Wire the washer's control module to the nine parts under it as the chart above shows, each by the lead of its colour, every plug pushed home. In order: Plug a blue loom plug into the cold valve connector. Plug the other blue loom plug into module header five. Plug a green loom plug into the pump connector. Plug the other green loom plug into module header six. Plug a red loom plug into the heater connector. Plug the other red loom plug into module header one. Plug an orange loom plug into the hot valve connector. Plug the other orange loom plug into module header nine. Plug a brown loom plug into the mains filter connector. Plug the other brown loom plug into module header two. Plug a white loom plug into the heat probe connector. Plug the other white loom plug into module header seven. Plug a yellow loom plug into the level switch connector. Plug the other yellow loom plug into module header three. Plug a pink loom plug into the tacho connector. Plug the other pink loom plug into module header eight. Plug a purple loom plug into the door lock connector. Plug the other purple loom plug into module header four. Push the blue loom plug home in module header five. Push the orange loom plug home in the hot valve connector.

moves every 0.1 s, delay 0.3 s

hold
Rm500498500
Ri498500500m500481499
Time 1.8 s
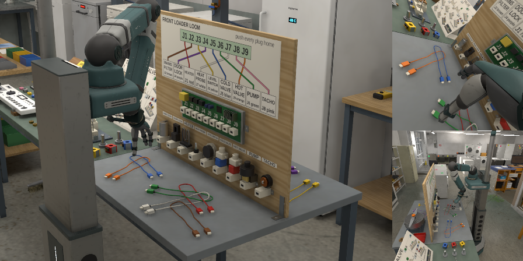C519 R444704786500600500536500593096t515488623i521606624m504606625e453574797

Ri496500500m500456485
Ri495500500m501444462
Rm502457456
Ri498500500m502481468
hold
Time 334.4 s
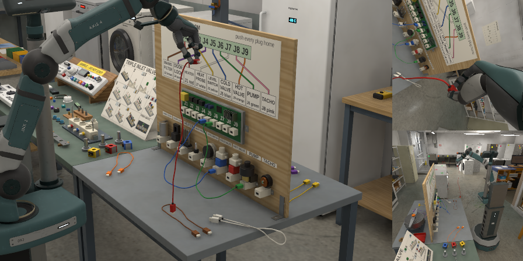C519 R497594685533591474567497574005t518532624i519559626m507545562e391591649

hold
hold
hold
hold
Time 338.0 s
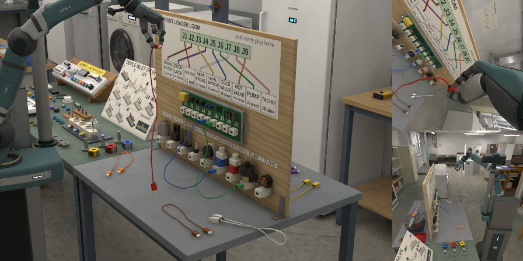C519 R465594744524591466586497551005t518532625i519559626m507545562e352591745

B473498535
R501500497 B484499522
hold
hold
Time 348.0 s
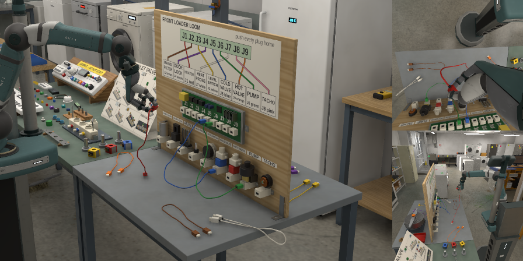C519 R458653756581557486446582518005t518532625i519559626m507545562e346592763

R502560501501500516500
R498557517501497518500
R493551532501494519500
R490544542500491520500
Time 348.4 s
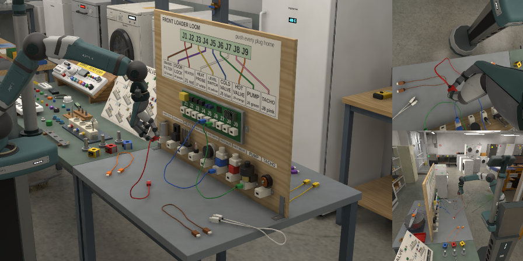C519 R460680744564575481429566524005t518532625i519559626m507545562e362601760

R487539545500490520500
R485539546499490520500
R483539545498490519500
R482540544498490518500
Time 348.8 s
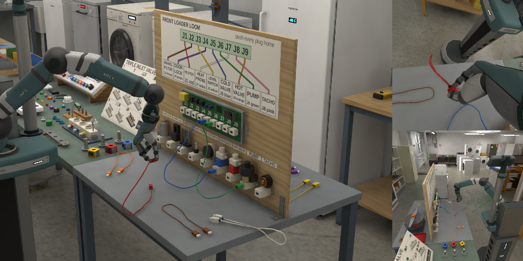C519 R457704756541590487412543518005t518532625i519559626m507545562e378614763

R483540544498490515500
R486540545498489509500
R489537545499490504500
R492529539500491501500
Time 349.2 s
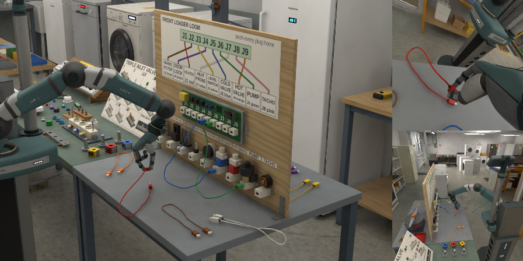C519 R450719775518598489402519506005t518532625i519559626m507545562e389630774

R494521529500493500500
R497513518501495500500
R499507510
R500502504500499500500
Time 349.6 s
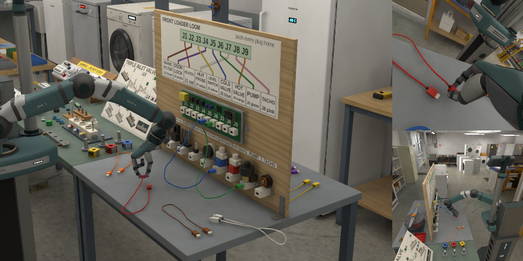C519 R444737797507599489401506489005t518532625i519559626m507545562e392643787

R500500500
hold
hold
hold
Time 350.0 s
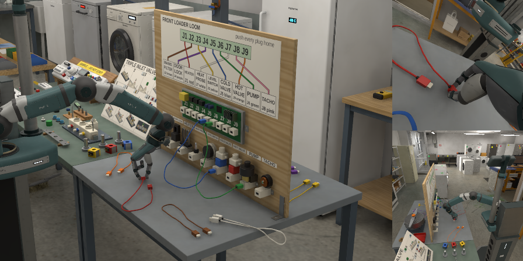C519 R443741803508599489401506484005t518532625i519559626m507545562e392646791

Rt502516495i500483494
Rt501507498i500493498
Rt500499500i501501500
Rt500497500i501502500
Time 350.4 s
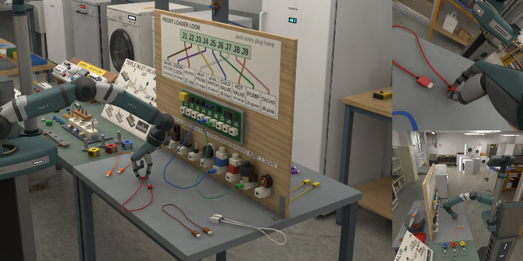C519 R443741803508599489401506484005t518532625i518559626m507545562e392646791

Rt500495500i501504500
Rt498491499i499510499m500499504
Rt498493500i498509500m500499506
Rt498497500i498506500
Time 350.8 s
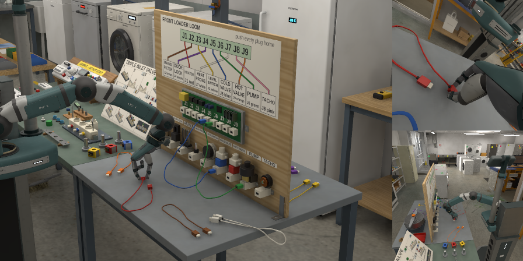C519 R443741803508599489401506484009t518530625i518562626m507545562e392646791

Rt498500500i498501500m500500506
Rm500500506
hold
Rm500500503
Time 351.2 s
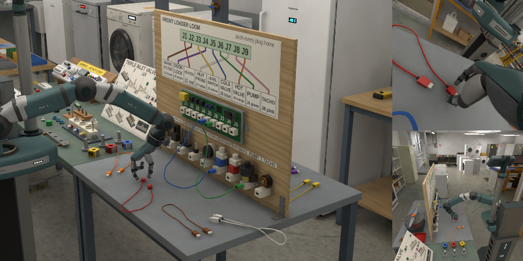C519 R443741803508599489401506484019t516523625i516570626m507544568e392646791

hold
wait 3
R499488500
R499477501499502498500
R498478501496508494500
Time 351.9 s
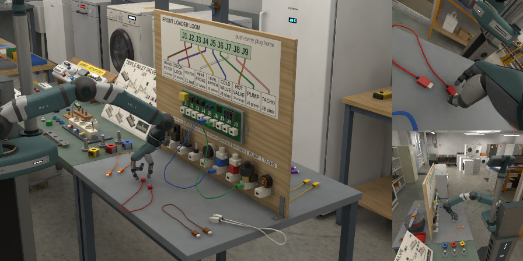C519 R443741803508599489401506484018t515523624i516570626m507543574e392646791

R497485500494514490500
R498492500494514490500
R498496500496511493500
R499498500498506496500
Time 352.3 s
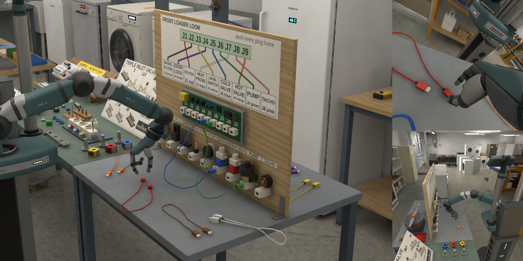C519 R443734803511598486401510489018t515523624i516570626m507543574e390640791

hold
hold
hold
R499499499498505497500
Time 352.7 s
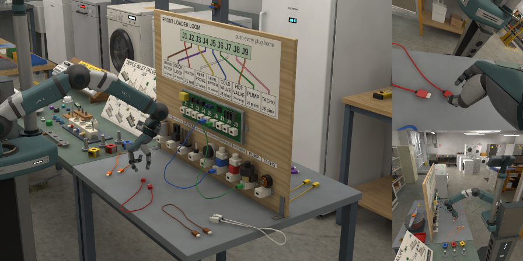C519 R442731803519595477402520504018t515523624i516570626m507543574e387634790

R499498500496512493500
R498497500495518489500
R497497500495522487500
R497496500495524486500
